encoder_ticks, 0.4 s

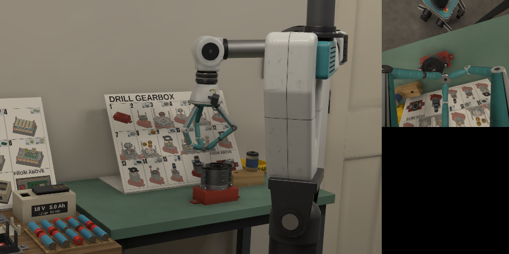R joints 80 97 -81 124 -90 87 -156, 313 -397 122, 0 1 -100, 100 7 0, 18, tips 0 -15 166, 13 8 167, -14 8 166. Torso joints 385. Base. Camera -153 1188 500, 30 -94 -18, -95 -31 4
2956,3150,1129,3464,1023,3042,271,18,0,-15,166,13,8,167,-14,8,166,385,0,0,2048

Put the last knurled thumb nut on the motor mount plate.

2936,3146,1112,3489,1001,3011,307,4,0,-10,164,5,4,162,-7,4,163,385,0,0,2048
